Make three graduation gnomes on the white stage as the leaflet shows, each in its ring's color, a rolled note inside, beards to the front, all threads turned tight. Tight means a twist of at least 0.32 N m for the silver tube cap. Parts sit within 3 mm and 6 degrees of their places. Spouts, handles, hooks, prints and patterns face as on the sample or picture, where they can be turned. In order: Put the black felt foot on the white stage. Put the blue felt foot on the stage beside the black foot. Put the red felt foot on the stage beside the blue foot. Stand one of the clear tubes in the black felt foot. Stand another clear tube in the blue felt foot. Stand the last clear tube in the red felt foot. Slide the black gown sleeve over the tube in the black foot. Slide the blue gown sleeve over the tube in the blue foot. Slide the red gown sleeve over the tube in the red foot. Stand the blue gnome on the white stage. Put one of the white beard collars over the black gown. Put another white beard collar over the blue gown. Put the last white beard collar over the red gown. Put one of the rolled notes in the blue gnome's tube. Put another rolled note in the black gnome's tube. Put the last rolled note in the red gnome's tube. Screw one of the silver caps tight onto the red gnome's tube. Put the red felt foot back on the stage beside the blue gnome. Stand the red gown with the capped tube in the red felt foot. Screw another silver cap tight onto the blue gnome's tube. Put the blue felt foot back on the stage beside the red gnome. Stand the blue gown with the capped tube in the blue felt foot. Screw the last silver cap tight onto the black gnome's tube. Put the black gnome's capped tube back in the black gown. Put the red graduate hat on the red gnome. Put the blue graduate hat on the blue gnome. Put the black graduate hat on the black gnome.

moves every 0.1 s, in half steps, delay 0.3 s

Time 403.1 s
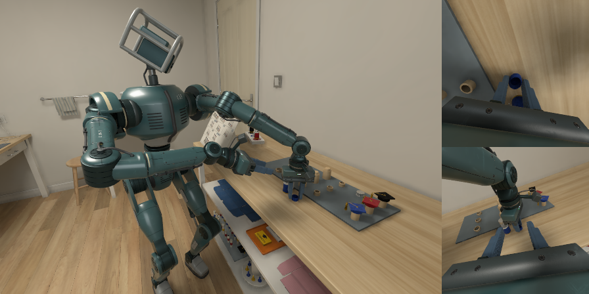C520 R539585408590539519520500402049e423555364 L568623417500600500401500516028e506531438

L500500500500500500496
hold
hold
hold
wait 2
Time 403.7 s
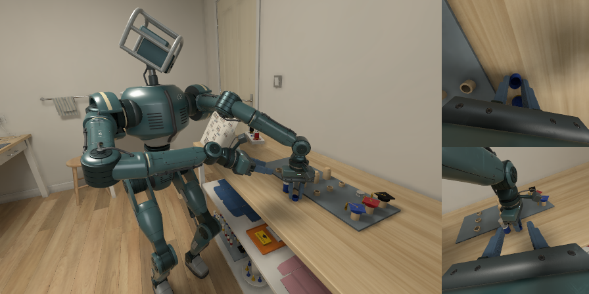C520 R539585408590539519520500402049e423555364 L568623417500600500401500516025e506531438

L500500500500500500503
hold
hold
hold
L500500500500500500497
hold
L500500500500500500509
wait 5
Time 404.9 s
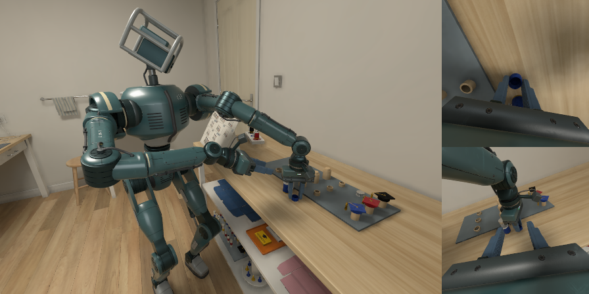C520 R539585408590539519520500402049e423555364 L568623417500600500401500516027e506531438

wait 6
L500470502
L499438504500496500500
L500408512500492500500
L499394524500486500500e479422507
L499386542500480500500e482408516
L496390560500476500500e481410522
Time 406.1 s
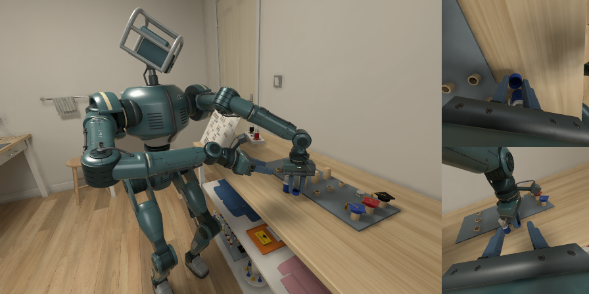C520 R539585408590539519520500402049e423555364 L568614418500600500401500514027e505528437

L496406580500474500500e486412530
L496420596500472502500e491416537
L496438610502470502500e497428540
L495454620502468502500e499444536
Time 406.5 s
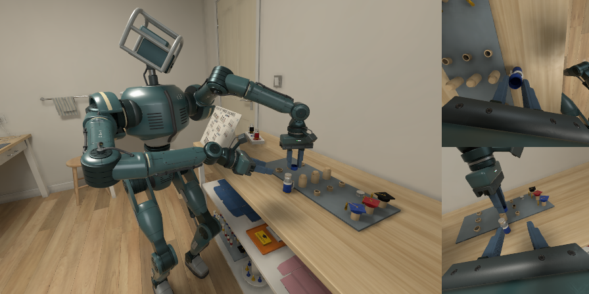C520 R539585408590539519520500402049e423556364 L568590428501600500400501498027e500510440

L494468624502466500500e504458531
L494478626502466500500
L495488628502466500500
L495496630500464500500
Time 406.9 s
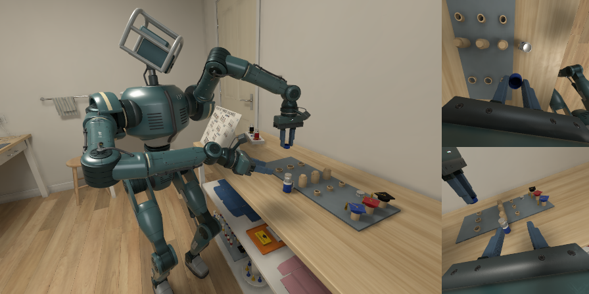C520 R539585408590539519520500402049e423556364 L567578452500600500403500476027e499494448

L495500630500462500500e539480541
L495502630502462500500e544482546
L495504628502462500500e548488547
L495504628502462500500e554492551
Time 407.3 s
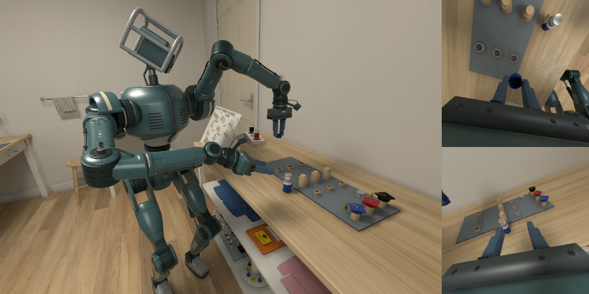C520 R539585408590539519520500402049e423555364 L566576480500600499413500451027e503488455

L495504628502462500500e555494558
L495504628502460500500
L494504628502460500500
L495504630502462500500
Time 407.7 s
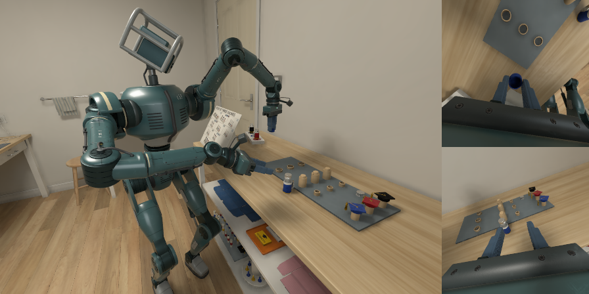C520 R539585408590539519520500402049e423555364 L565576508500600500430500428027e513485466

L495504630500462500500e554508584
L495504628500462500500e549512589
L495504628502464498500e543518588
L495504628502466498500e539522590
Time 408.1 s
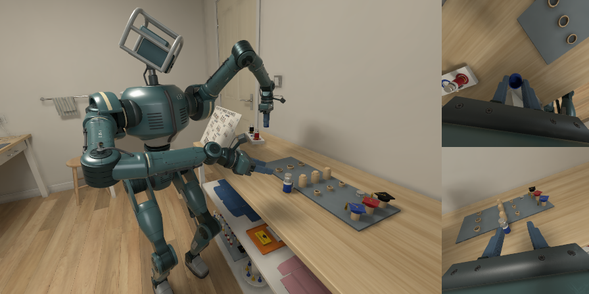C520 R539585408590539519520500402049e423555364 L564577535500600500453500411027e525485480

L495508628502466496500e532526595
L493512628501466494500
L494520626501468492500
L496526626503470492500
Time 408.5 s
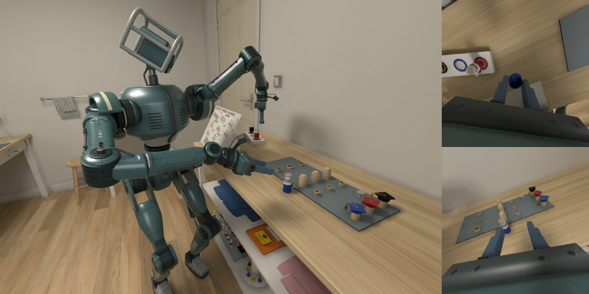C520 R539585408590539519520500402049e423555364 L563578563501600500479500402027e535489499

L496538623501470492500
L497550617501472490500e501554605
L496566606501474490500e493560600
L496580592501478490500
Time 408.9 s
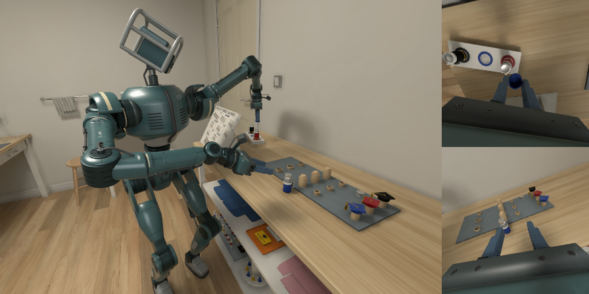C520 R539585408590539519520500402049e423555364 L562583590505600501502501400027e540497521

L498588564501486492500
L501586536503494492500
L502570516503498494500
L501550506
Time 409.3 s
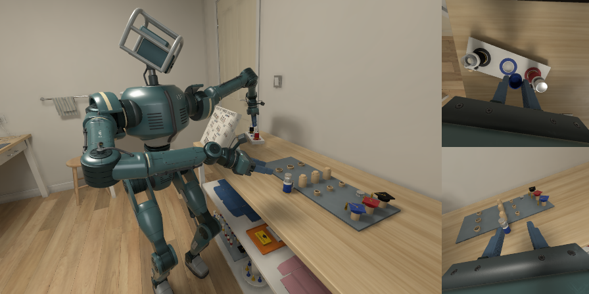C520 R539585408590539519520500402049e423556364 L560597612511599502520500402027e539510542

L502526500500500498500
hold
hold
hold
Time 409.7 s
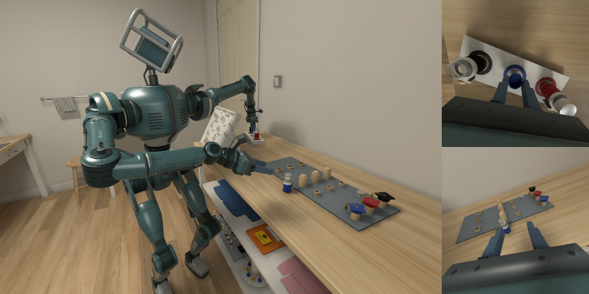C520 R539585408590539519520500402049e423555364 L561611615514599503522500402027e538520550

hold
L504506502
L506512503
L502516502
L502514500
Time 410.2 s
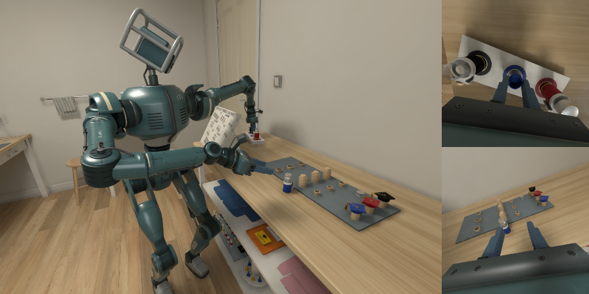C520 R539585408590539519520500402049e423555364 L561611615514599503522500402027e538520550

L500512500
L500508500
L496506499
L494504499
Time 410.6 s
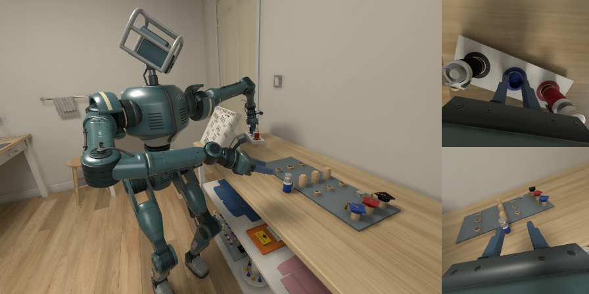C520 R539585408590539519520500402049e423556364 L562614615514599503521500402027e537522551

L496506499499500506500
L500506500496500514500
L502506500495500520500
L502504500495500520500
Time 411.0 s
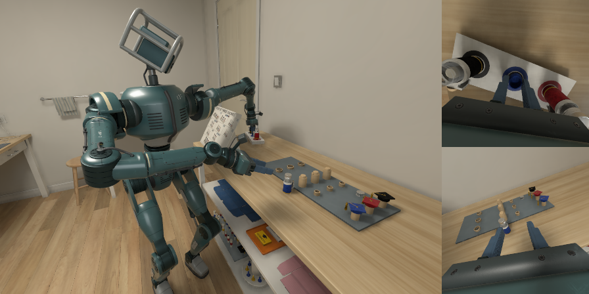C520 R539585408590539519520500402049e423555364 L561616615514599503522500402028e537523552

L502502500498500512500
L500500500499500504518
L500500500
hold
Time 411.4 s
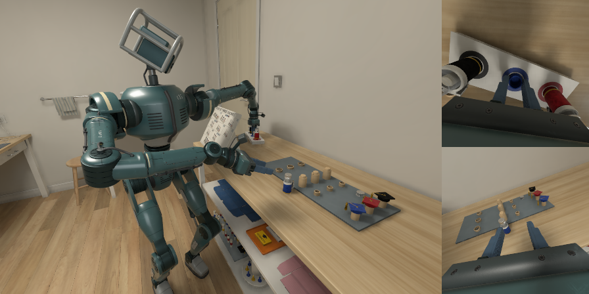C520 R539585408590539519520500402049e423555364 L561617615501600500521500402027e537527553

hold
hold
hold
hold
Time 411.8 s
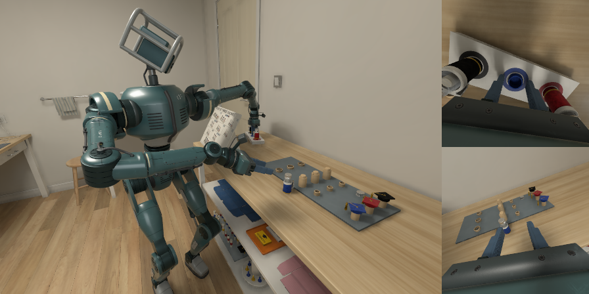C520 R539585408590539519520500402049e423555364 L561617615500600500522500402045e537527554

hold
L500500502
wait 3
L500470498500502500500
L501438496500506500500
L504408488500514500500e510448469
L503392480500524502500e507434461
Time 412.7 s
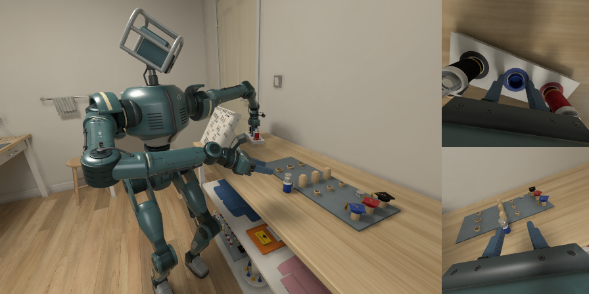C520 R539585408590539519520500402049e423555364 L561616616500600500521500402045e537528554

L503384460500536500500
L502388440500544500500
L503404416498550500500
L503424398498554502500
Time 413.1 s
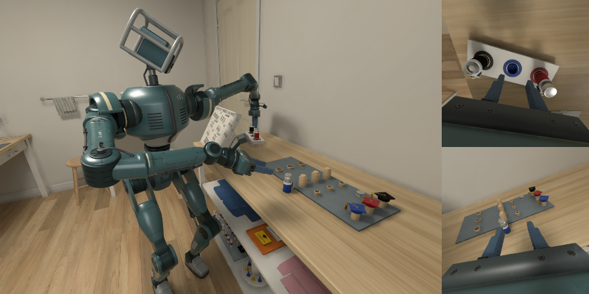C520 R539585408590539519520500402049e423556364 L561596612500600501508501400045e539517547

L503448383500558502500e487422401
L504466374500560502500e477428400
L503484369498564502500
L503498367498566500500
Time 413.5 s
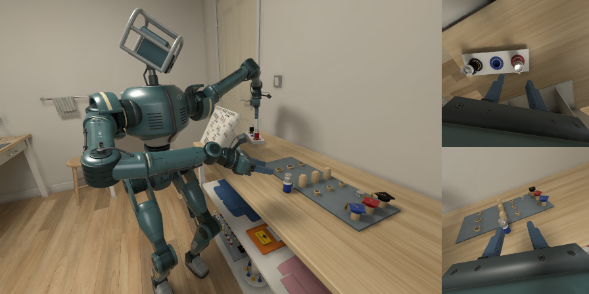C520 R539585408590539519520500402049e423556364 L562577594500600500471500404045e539499530

L505508368500568500500
L505512368500568502500
L503516369498570502500e458468434
L503518369498570500500e455470444
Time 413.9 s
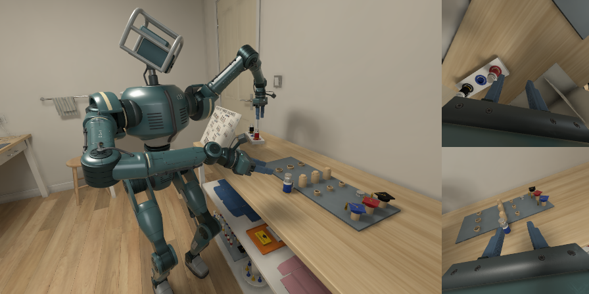C520 R539585408590539519520500402049e423556364 L562574566501600500430501428045e533486509

L503518369498570500500e456476448
L505518370500572500500
L505518370498572500500
L503518369498570500500
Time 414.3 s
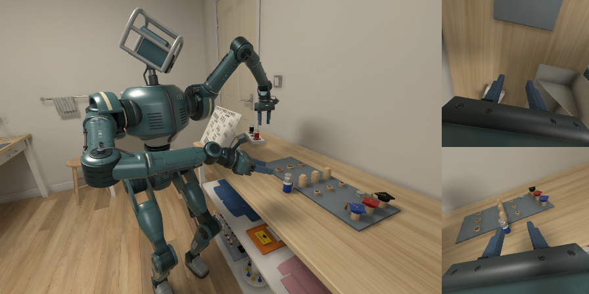C520 R539585408590539519520500402049e423555364 L563578538500600501404500472045e525479493

L505516372498568500500e469506440
L503518371498566500500
L505518370498566500500
L505518370498564500500e475520444
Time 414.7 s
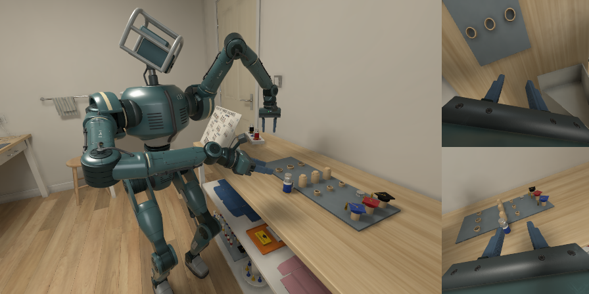C520 R539585408590539519520500402049e423555364 L564582510500600501403500525045e517477482

L505518370500560500500e476528436
L505518370500558500500e479528445
L505518370498556500500
L505518372498552500500
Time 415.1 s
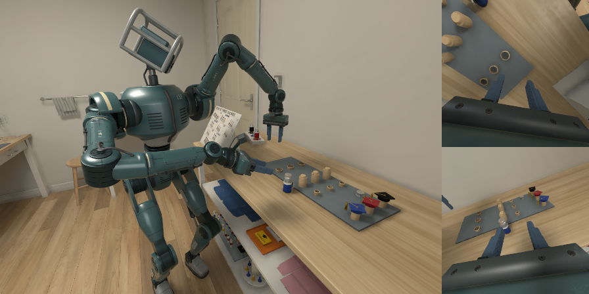C520 R539585408590539519520500402049e423555364 L564586482500600501426500567045e511480469

L505518372498548500500e483546447
L504520375498542500500e481556441
L504528392498526500500e490558450
L503536414498512500500e500552466
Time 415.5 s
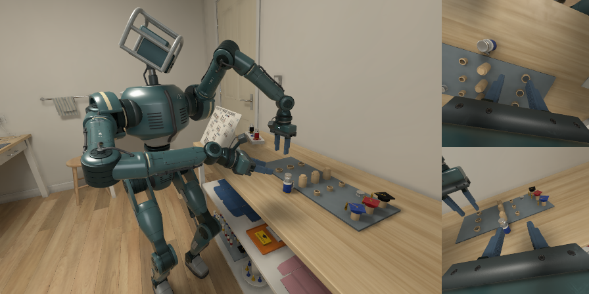C520 R539585408590539519520500402049e423555364 L565590454500600501459499591045e507487458

L502538450e505540478
L503534480
L502520496
hold
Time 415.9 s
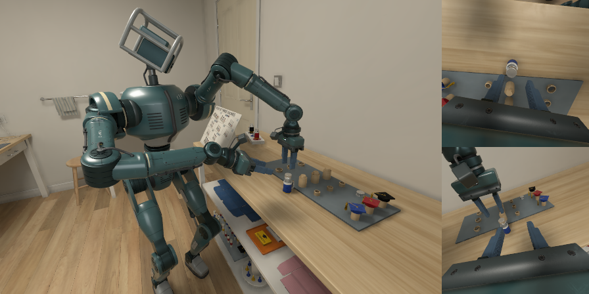C520 R539585408590539519520500402049e423556364 L565596433500600500476500597045e504499447

L502500502500500500500
L500500502
hold
hold
L502510502500486500500
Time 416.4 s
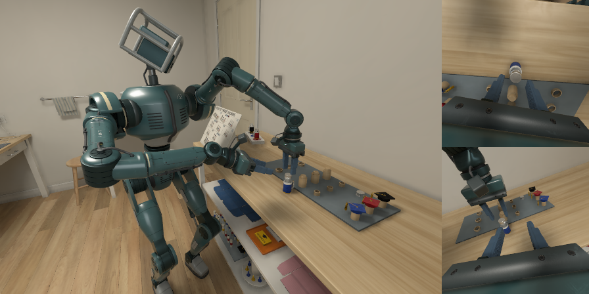C520 R539585408590539519520500402049e423555364 L565600432500600500475500597045e506503446

L502522502500472500500
L500538502500474500500
L500550502500486500500
L502566502500494500500
L502576500
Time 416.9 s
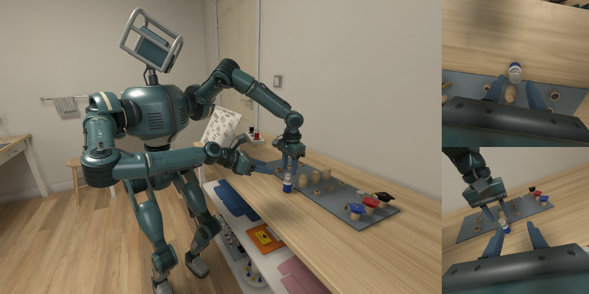C520 R539585408590539519520500402049e423555364 L565602432500600500466500594045e506505445

L500568500
L500552500
L500528500
hold
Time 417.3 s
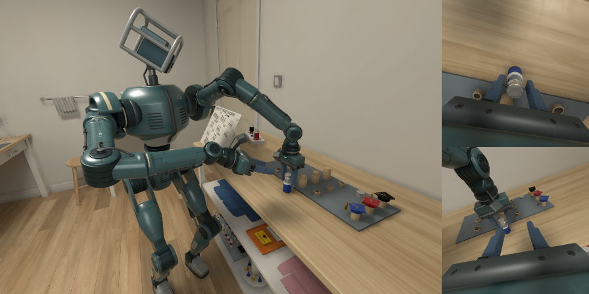C520 R539585408590539519520500402049e423555364 L566616432499600500459500591045e509513443

L500500500500500498500
L500498500500500498484
L500498500500500500500
hold
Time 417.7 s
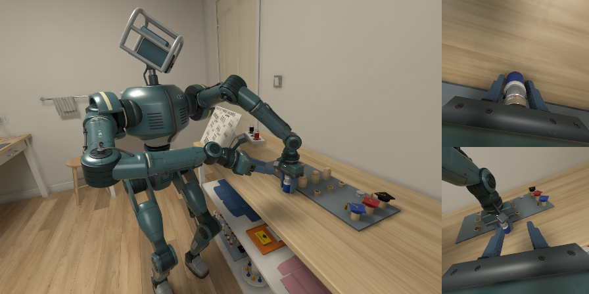C520 R539585408590539519520500402049e423555364 L566623432500600500460500591045e511518443

hold
hold
L500500500500500500494
hold
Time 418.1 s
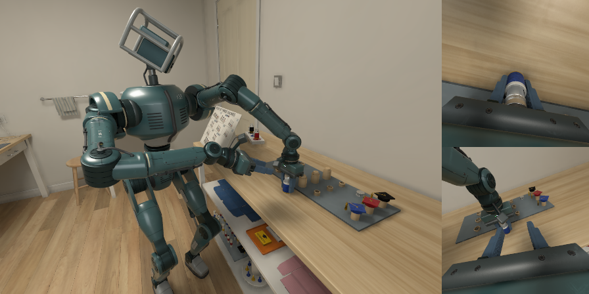C520 R539585408590539519520500402049e423555364 L566623432500600500460500591034e511518442

hold
hold
L500496500
L500490500
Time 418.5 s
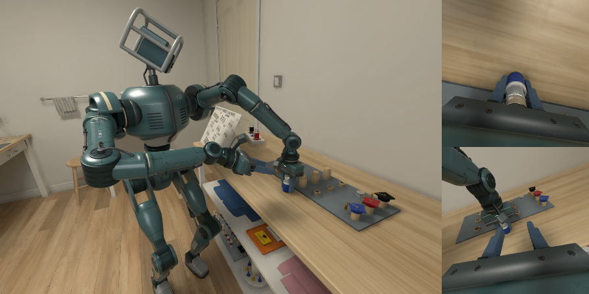C520 R539585408590539519520500402049e423555364 L566623432500600500460500591034e511518442

L500484500
L500482500
L500482500
L500478502
L499464510
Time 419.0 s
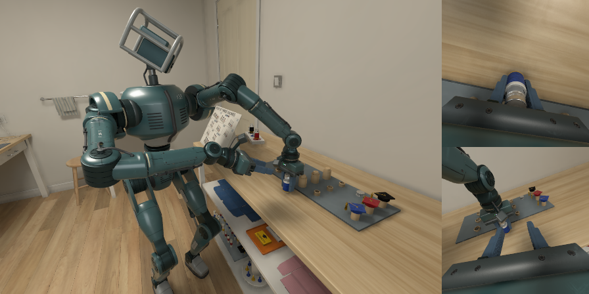C520 R539585408590539519520500402049e423555364 L566621432500600500460500591034e510517443

L499450526500496500500
L498444562500482500500
L495448598500468500500e500440528
L495458620500458502500e512444536
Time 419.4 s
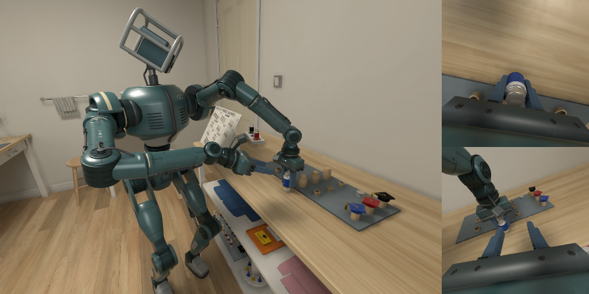C520 R539585408590539519520500402049e423555364 L565615433500600500460500591034e509513443

L495468628502452502500e517454537
L495474630502446500500
L495474630502444500500
L495474630502440500500
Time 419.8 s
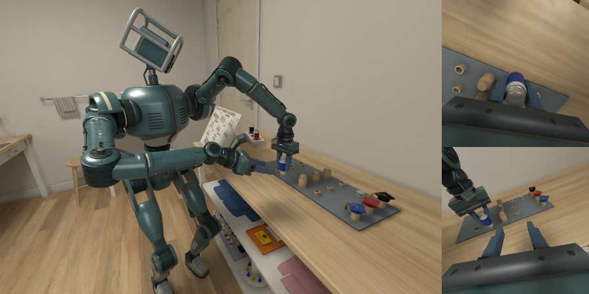C520 R539585408590538519520500402049e423555364 L565604451500600499442501581034e508501448

L497476631502436500500
L497476629500434500500
L495474628500432500500e540486552
L495474630502430500500e541490554
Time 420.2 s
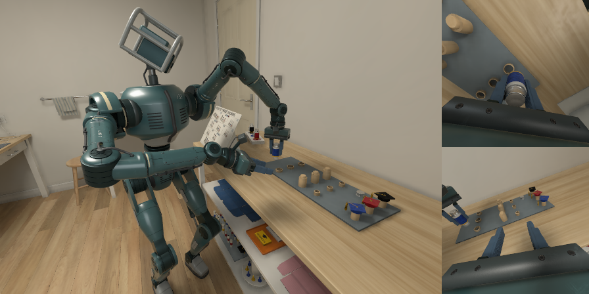C520 R539585408590539519520500402049e423555364 L564599479500600500414500550034e513494456

L495476630502430502500
L497476631502428500500
L497476631502428500500
L495474630502428500500
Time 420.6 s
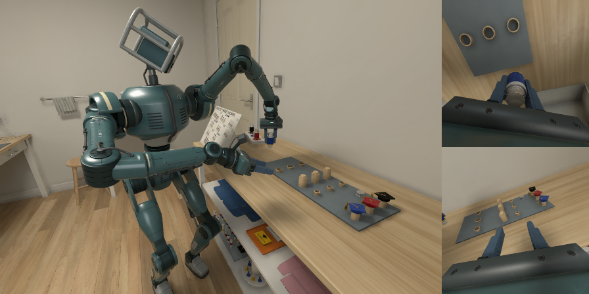C520 R539585408590539519520500402049e423555364 L563593507500600500400500502034e522491467

L495474630500428500500e545514574
L495474630500428498500e542516580
L495476630502428498500e538520582
L497478631502430496500
